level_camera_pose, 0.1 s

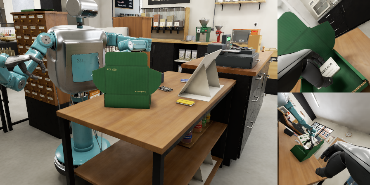R -468 222 1003, 64 76 11, 75 -64 13, 33, tips 15 23 125, 21 71 126, 4 71 125. L -100 313 1168, -1 100 1, 10 -1 99, 48, tips 15 -16 124, 21 -79 125, 4 -79 125. Base. Camera 425, 0 30 95, 100 0 0
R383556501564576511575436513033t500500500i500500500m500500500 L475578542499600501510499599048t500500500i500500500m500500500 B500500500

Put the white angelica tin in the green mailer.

R383555501564576511575435513033 L475589539500600500509500600033t502471493i500521496m500510498
